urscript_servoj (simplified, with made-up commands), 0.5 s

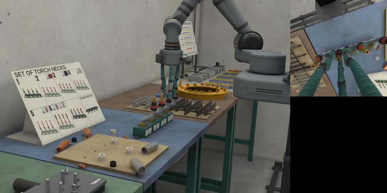R joints 50 -75 29 118 -11 39 -9, 460 20 137, 1 -1 -100, -43 90 -1, 36. Torso joints 887. Base. Camera -117 1579 475, 40 -89 -21, -91 -41 3
servoj([0.8654, -1.3108, 0.5038, 2.0526, -0.1886, 0.6729, -0.1624])
rq_move(184)
set_torso([0.887])
set_base([0.000, 0.000, 0.0000])

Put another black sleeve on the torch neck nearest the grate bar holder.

servoj([0.8423, -1.2845, 0.4188, 2.0353, -0.2197, 0.7926, -0.2011])
